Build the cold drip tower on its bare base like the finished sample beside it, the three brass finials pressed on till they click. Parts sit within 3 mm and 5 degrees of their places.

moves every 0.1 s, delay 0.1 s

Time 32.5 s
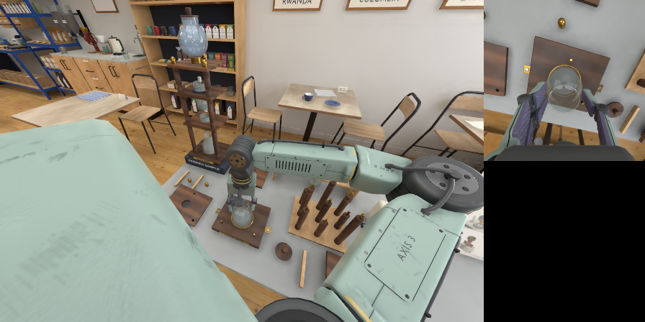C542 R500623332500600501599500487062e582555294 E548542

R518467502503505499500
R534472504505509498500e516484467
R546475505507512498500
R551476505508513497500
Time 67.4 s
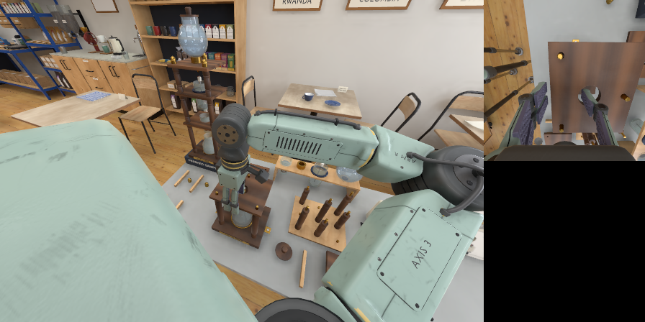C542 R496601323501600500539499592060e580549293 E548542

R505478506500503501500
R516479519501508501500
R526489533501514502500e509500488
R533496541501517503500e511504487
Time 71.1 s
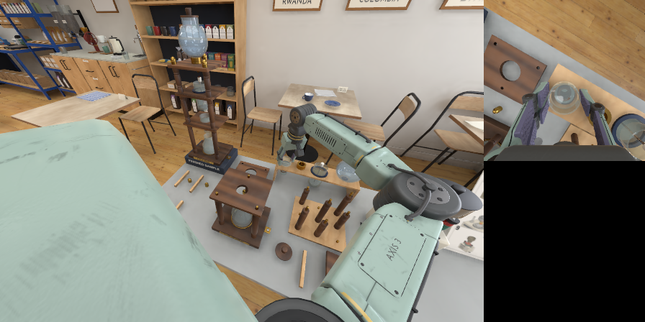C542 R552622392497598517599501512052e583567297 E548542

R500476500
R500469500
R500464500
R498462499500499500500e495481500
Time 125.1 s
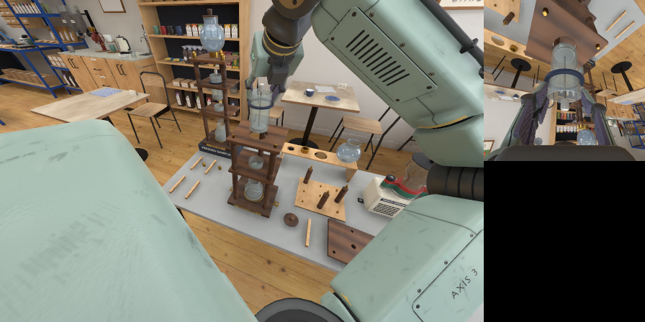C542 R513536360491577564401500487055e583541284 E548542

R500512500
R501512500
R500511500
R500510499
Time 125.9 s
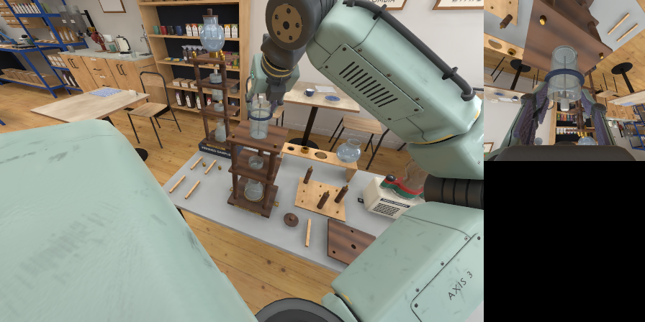C542 R513544360491577564401500487055e585545284 E548542

R500508500
R500517500e505508497
R500523500e507511496
R500524500e507512497
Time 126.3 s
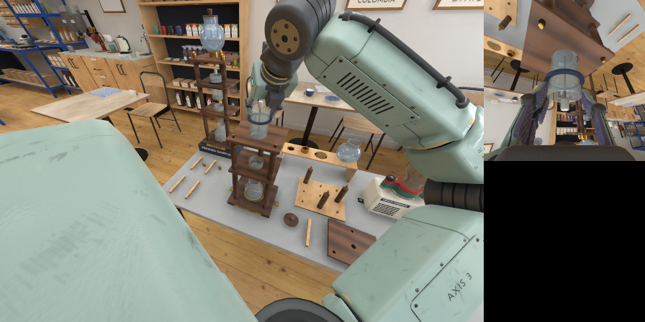C542 R513548360492577564401500487055e586547284 E548542

R500524500
R500523500
R500518499
R500512499
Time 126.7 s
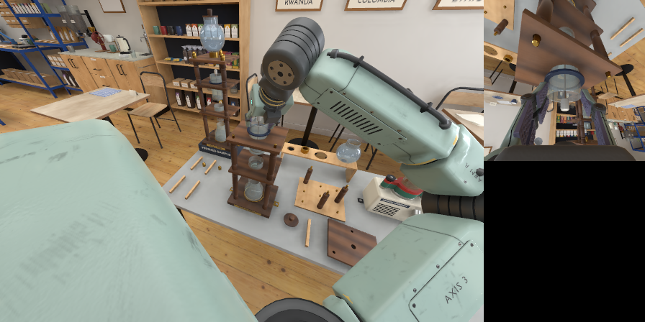C542 R513558360491577564401500487055e589552283 E548542

R500506499
hold
hold
hold
R500501500500500500514
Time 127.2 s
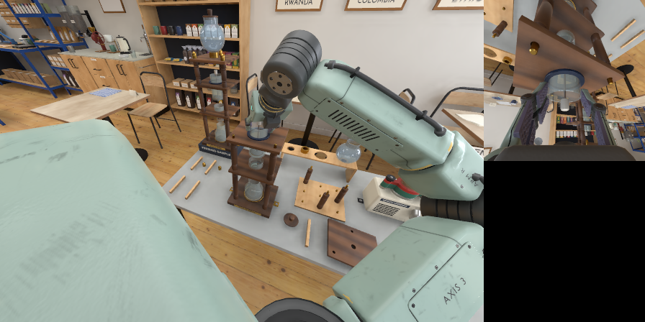C542 R513560360491577564401500486055e589554283 E548542

hold
R500500501
hold
hold
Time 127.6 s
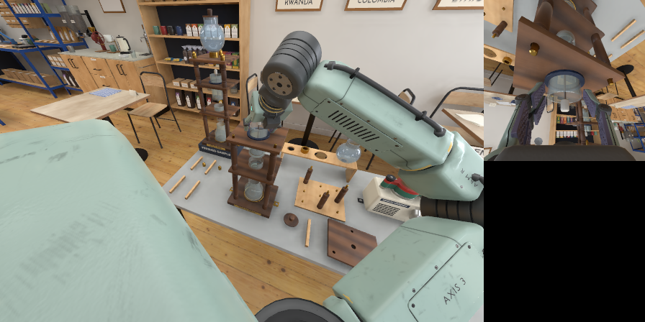C542 R513560360491577564401500487069e589554283 E548542

hold
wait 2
R501499487
R503498472
R506497460e511501477
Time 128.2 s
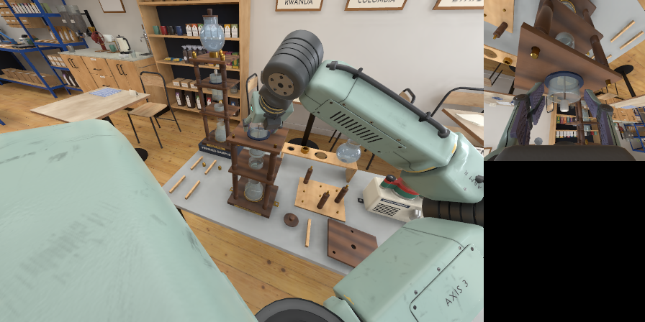C542 R514560355491577564401500487070e591555280 E548542

R508496459499502500476e511498475
R516495467495509501500e506490478
R526494480490517501500
R534497493485524502500
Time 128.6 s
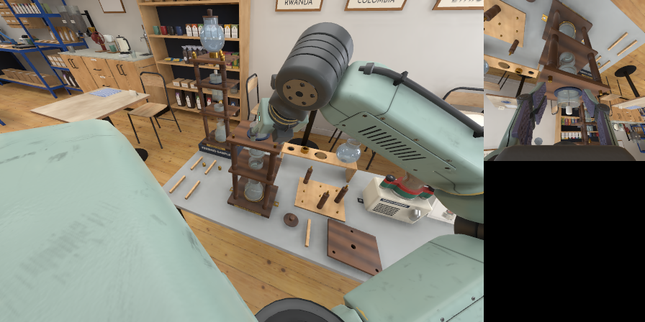C542 R520558342498580560400498498055e594552271 E548542

R539501500482529502500
R540504503482531503500
R540506503483531504500e492480497
R539511503484531506500e495487496
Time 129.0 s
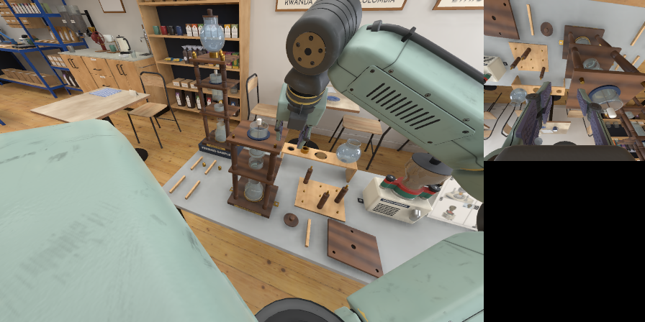C542 R536559342514592535408498540046e591543269 E548542

R539519503484531508500e499496497
R537531503487529510500e506510496
R534540503490526512500e510512488
R532544502493525513500e511511481
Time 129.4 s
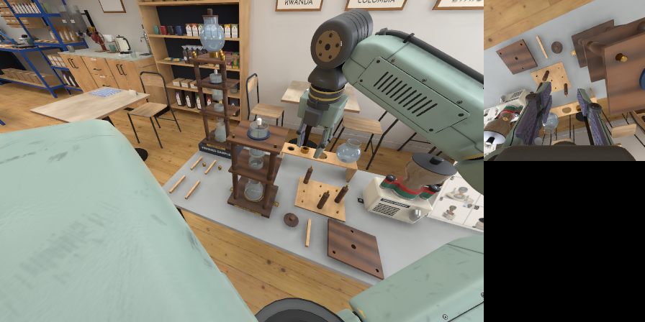C542 R550568343511598513429498570045e591543268 E548542

R532544503495525513500e512517481
R531544503496525513500e513527486
R530544504496524514500e513532488
R531546503495525515500e512533488
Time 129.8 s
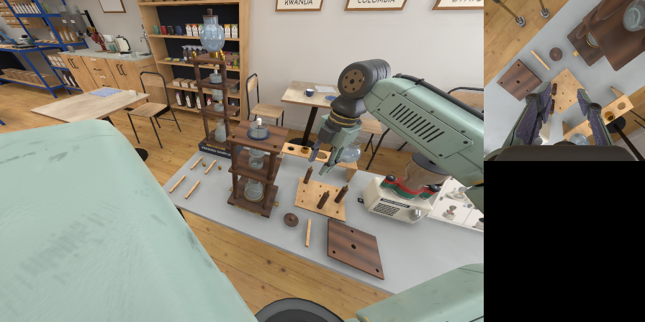C542 R564589345492600503464494593045e597554261 E548542

R531545503495525514500e510532489
R531543504496525513500e509533488
R531543504496524513500e507532490
R525535503496519511500e505526492
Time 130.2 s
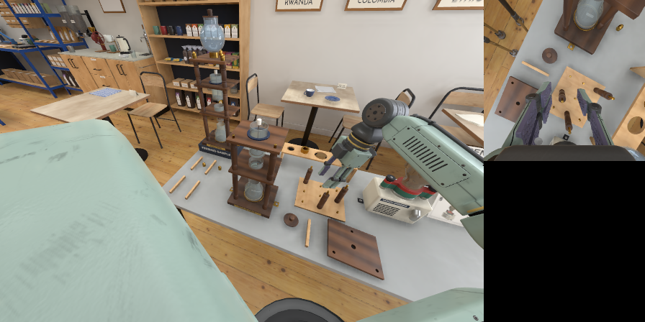C542 R577607346473596503499497600046e601567256 E548542

R519527502497515508500e503520494
R510513501499508504500e501509496
R503505500500503501500e501503498
hold
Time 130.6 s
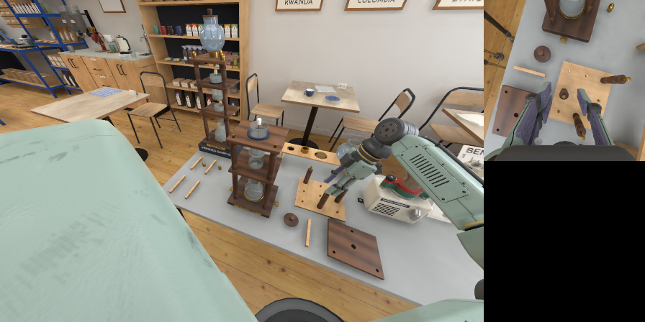C542 R582614346466594504513500599046e602572255 E548542

hold
hold
hold
hold
R500509500500500500490
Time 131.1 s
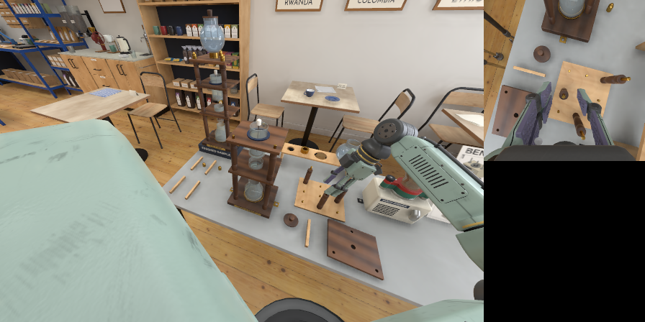C542 R582615347466594505513500599046e602573255 E548542

R499520499
R499529499
R499531500e501515497
R500531500e500514498
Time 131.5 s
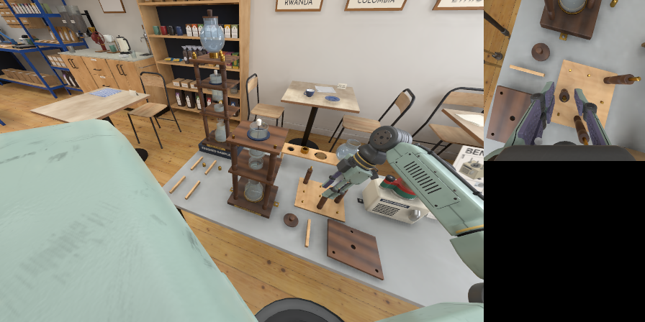C542 R582623346466594505513500599035e602579254 E548542

R500529500e500513498
R500522500
R500515500500500500478
R501507500
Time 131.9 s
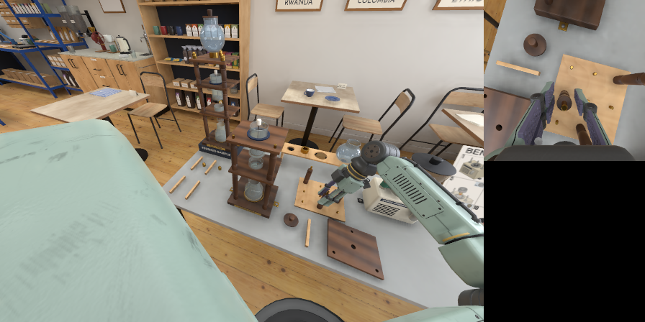C542 R581633346466594504513500599036e602582253 E548542

R500504500
hold
hold
hold
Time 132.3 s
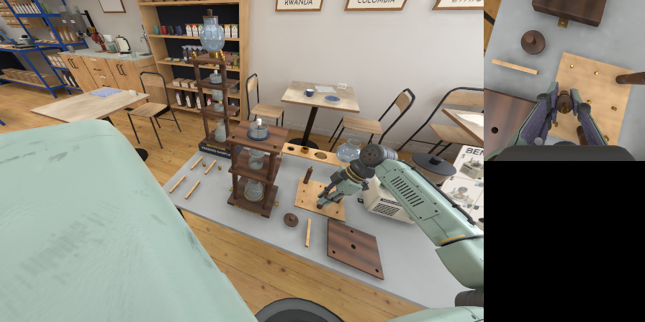C542 R582635346466594504513500599021e602583253 E548542

R500494500
R499486501500501500504
R494475506501505498500
R487468513502509497500e500479505
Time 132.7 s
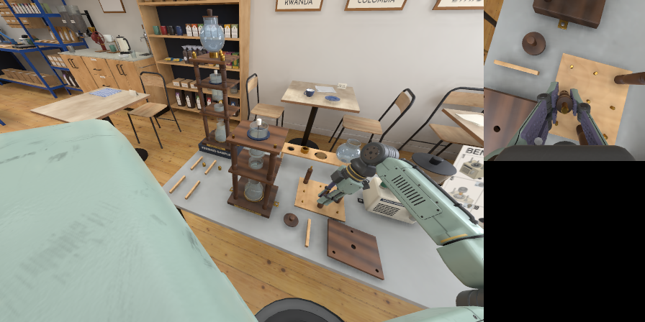C542 R581631347466594505514500599020e602581254 E548542

R480463520502514495500e498471510
R475461525503518495500e497470514
R473460527503519495500e495470517
R474458527503518495500e492467520
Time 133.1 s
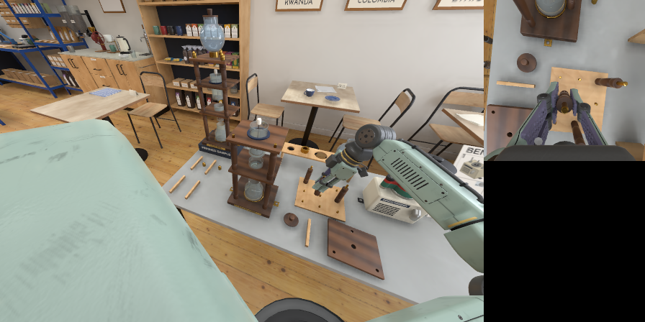C542 R574618354474596513531496595020e601572257 E548542

R475458526503517496500e490468521
R474456526503516497500e488468521
R475456524503515498500e486469522
R475455524503514499500e484469522
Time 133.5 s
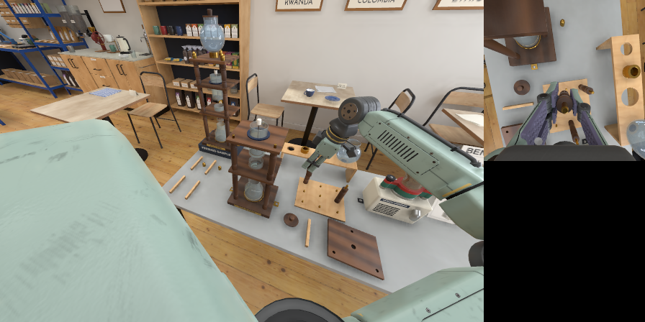C542 R562599366485596523555489583020e596555268 E548542

R476456522503512500500e483471521
R474454521503511501500e483480525
R474455519502509501500e484489526
R474455517502508502500e482488526
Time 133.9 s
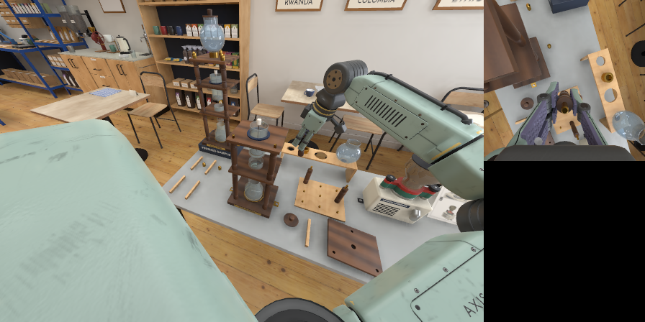C542 R552580375489595528568487572020e589547278 E548542

R472454515503506503500e482492526
R470456512503504504500
R467457508502501506500
R464459503502498507500
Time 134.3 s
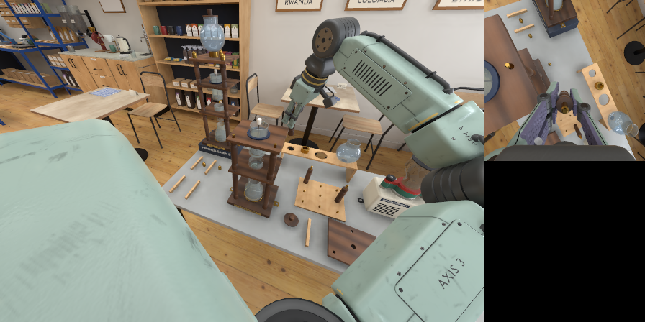C542 R540561381487594532574488566020e581542288 E548542

R459462496501493507500
R458468490499490506500e484488512
R465477486496488504500e484489512
R474485486493489501500e484491512
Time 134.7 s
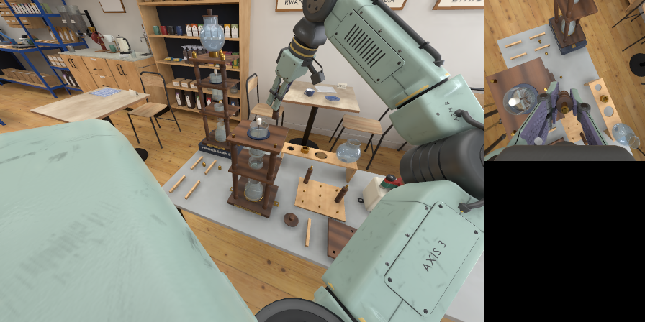C542 R526548379477592531570494571020e576538292 E548542

R485492491494492500500e487494510
R492496496497496500500
hold
hold
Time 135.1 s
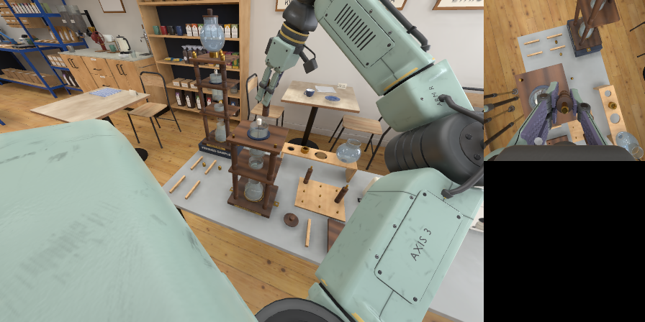C542 R518543375473594521561500579020e571535295 E548542

hold
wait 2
R500506500
R499512501
R499516501499500500500
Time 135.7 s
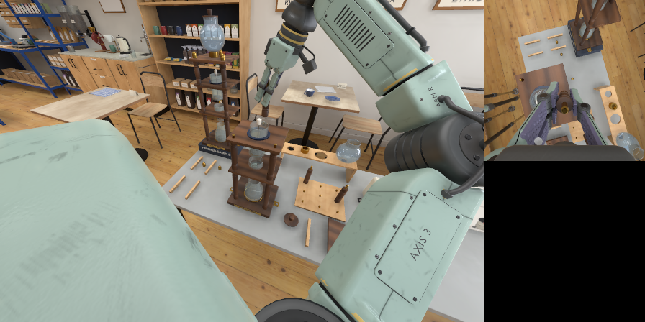C542 R518546375473594522561499579020e572537296 E548542

R500516501
R500513500
R500511500
R500509500
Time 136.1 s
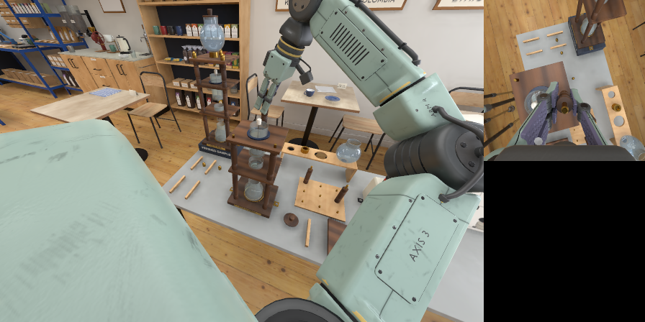C542 R518551375473594521561500579020e574540296 E548542

R500508500
R500505500
hold
hold
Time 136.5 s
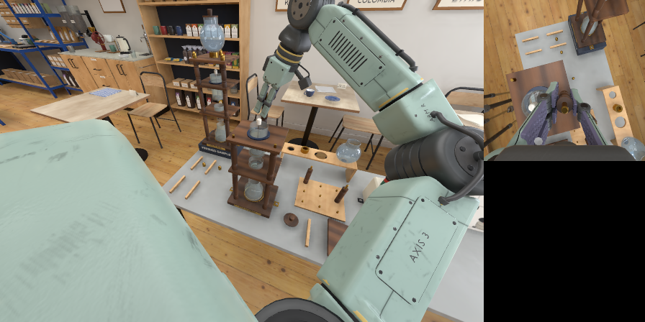C542 R518553375473594521561500579020e575541296 E548542

R500501500500500500515
hold
hold
hold
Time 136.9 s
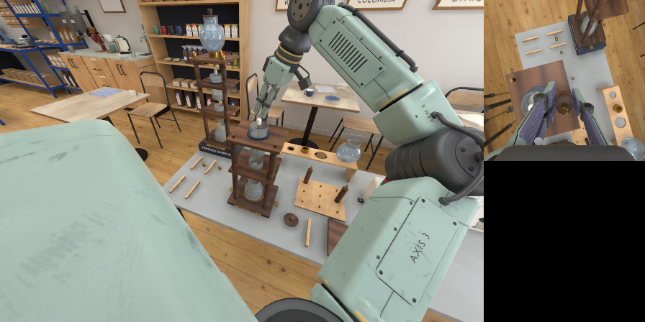C542 R518553375473594521561500579035e575541296 E548542

hold
hold
R509494493e505496491
R520487486500500500511e509494484
R530483481500501500500e512494481
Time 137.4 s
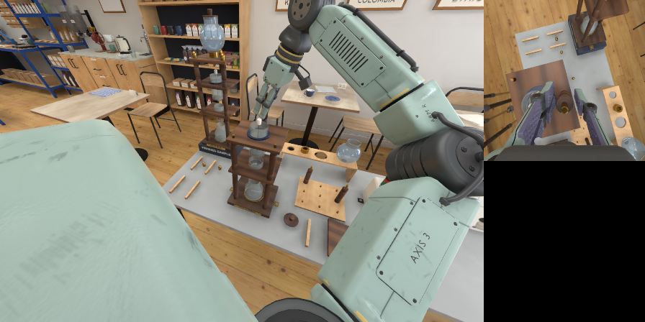C542 R520552374473594521561500579035e577540292 E548542

R535487482500504500500e514497479
R540503493500510500500e517503479
R543521506500516500500e517510482
R543531513499520500500e516513485
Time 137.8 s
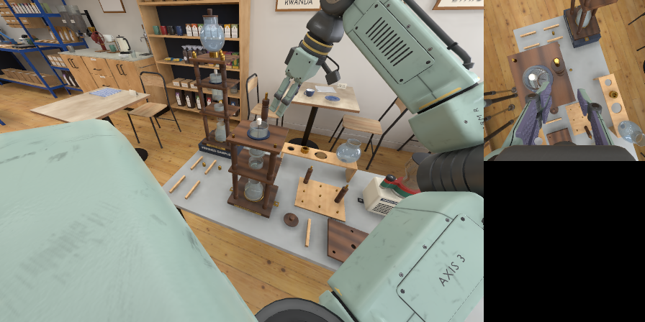C541 R535550369475594524568500573046e583541284 E548542

R542533513499520500500e514514486
R540536511500518500500e514515487
R535540510500516499500e514519487
R530545509500514499500e513520489
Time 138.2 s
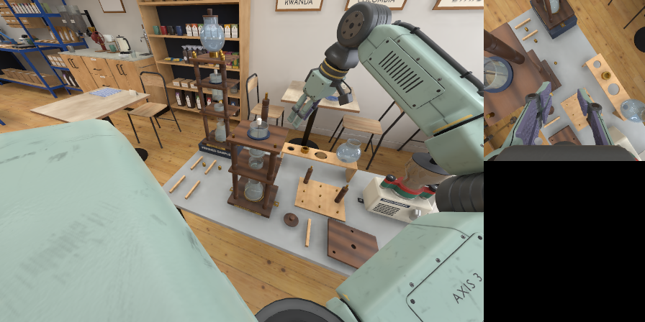C542 R550562373481594529584500555046e588546280 E548542

R526549508500512500500e513523489
R524549507500511500500e511521491
R525549507500512500500e510522492
R525548507500511500500e509523492
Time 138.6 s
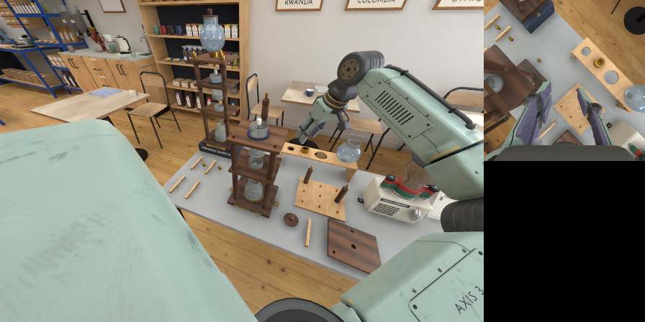C542 R563584377487594532593500536046e594557275 E548542

R525549507500511500500e507522495
R525550507500511499500e506522496
R523547507500511499500e505521496
R519538505501509500500e504517497
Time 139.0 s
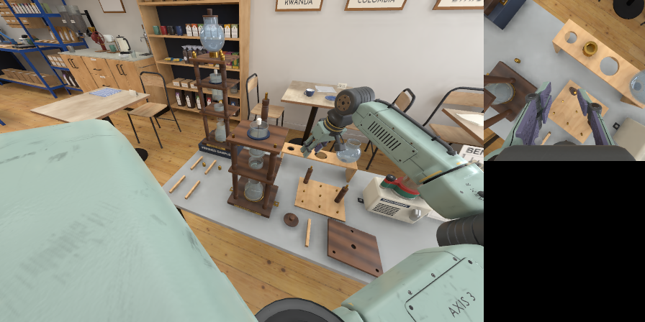C542 R573605380493594533598500521046e596566273 E548542

R514528504501507500500e503512496
R508515502
hold
hold
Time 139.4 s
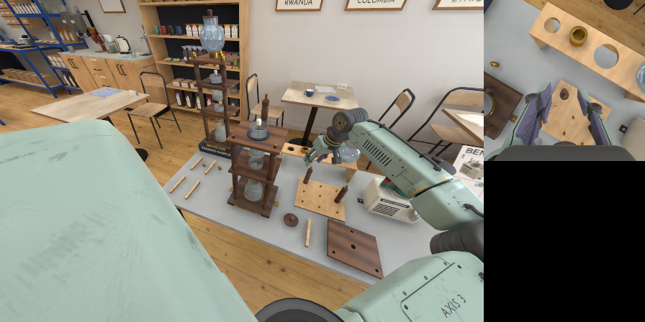C542 R578615381495594534599500513046e597570272 E548542

hold
hold
hold
R499510501500500500490
R499520501
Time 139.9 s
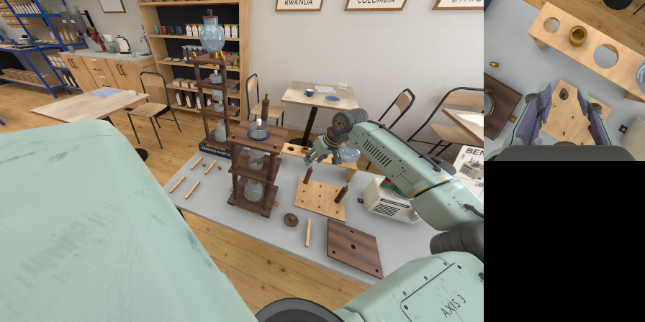C542 R578615381496594534599500513046e597570272 E548542

R499529501
R500531500
R500531500e501513499
R500528500
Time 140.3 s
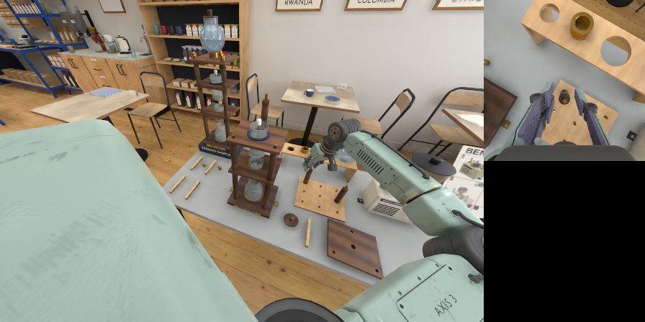C542 R578626382496594534599500513036e598577272 E548542

R500521500
R500514499500500500478
R500508500
R500504500
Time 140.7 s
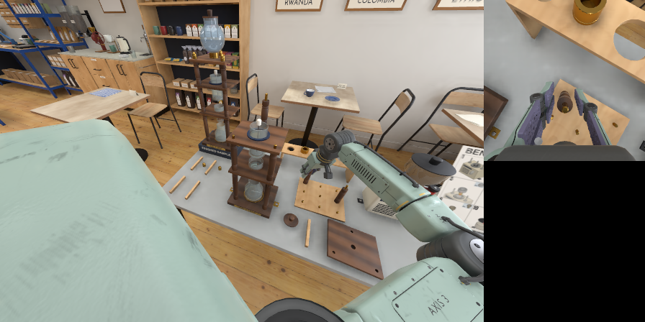C542 R578635382496594534599500513032e598580272 E548542

hold
hold
hold
R500493500500500500492
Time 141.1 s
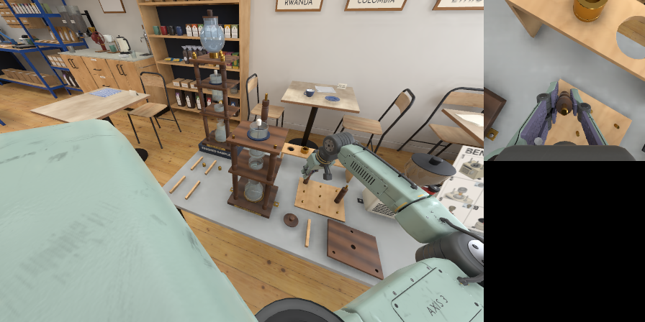C542 R578635382496594534599500513020e598581272 E548542

R500485499
R496473497500498500500
R491464493500496500504e500479499
R485455490500494500500
